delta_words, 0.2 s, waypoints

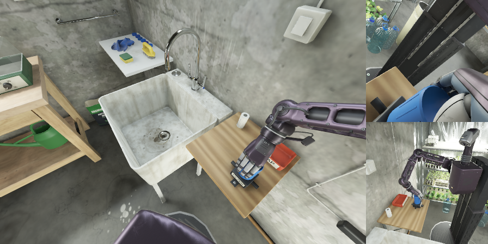R 230 457 182, 0 100 0, -71 0 -71, 69, tips 12 -2 104, 17 80 106, 3 80 105, -11 80 102, -23 79 90. Base. Camera 548, 0 77 63, 100 0 0

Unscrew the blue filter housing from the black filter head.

R near 2 cw 31 open 1t500500500i500501500m500500500r500500500l500500500 B500500500
